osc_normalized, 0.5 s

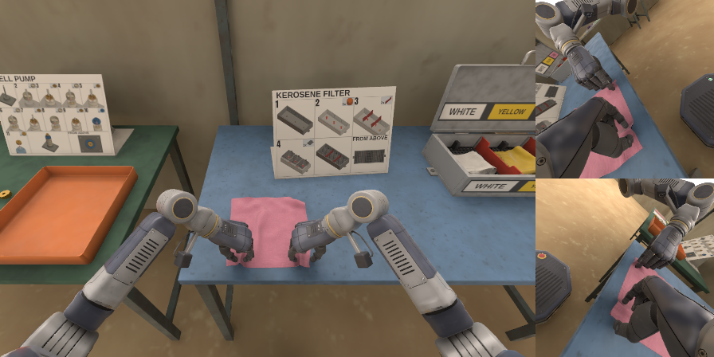R 410 -97 15, 1 0 -100, -1 100 0, 19, tips 15 23 124, 15 71 126, 6 43 74, -10 40 66, -22 39 60. L 411 76 15, 0 0 -100, 0 100 0, 3, tips 15 -36 124, 16 -64 125, 7 -43 72, -10 -41 64, -21 -40 58. Base. Head 0 45. Camera 114 0 615, 70 0 -71, 0 -100 0

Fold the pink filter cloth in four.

[-0.001, -0.001, 0.120, 0.000, 0.002, -0.015, 0.39, 0.001, -0.038, 0.000, 0.000, 0.052, -0.006, 0.000, 0.000, 0.000, 0.000, 0.000, 0.000, 0.000, 0.000, 0.000, 0.006, -0.001, 0.121, -0.013, 0.002, 0.014, 0.43, -0.001, 0.122, 0.006, -0.003, -0.076, 0.005, -0.006, 0.001, 0.011, 0.000, 0.000, 0.013, -0.003, 0.000, 0.007, 0.000, 0.000, 0.000, 0.000, 0.000]
